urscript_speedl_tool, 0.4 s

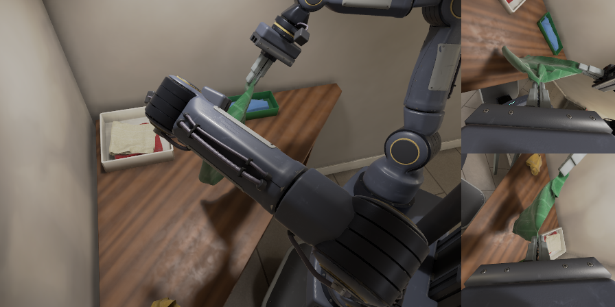R 75 514 642, -51 79 -34, -82 -56 -7, 2. L -2 510 471, 30 79 54, 43 -62 66, 2. Base. Camera 889, 3 78 62, 100 -4 0

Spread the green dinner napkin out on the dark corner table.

speedl(in_tool([-0.004, 0.012, -0.048, 0.04, -0.40, -0.51]), a=5) # right
rq_move(247) # right
speedl(in_tool([-0.006, 0.002, 0.034, -0.11, 0.06, 0.24]), a=5) # left
rq_move(247) # left
set_base([0.000, 0.000, 0.000])
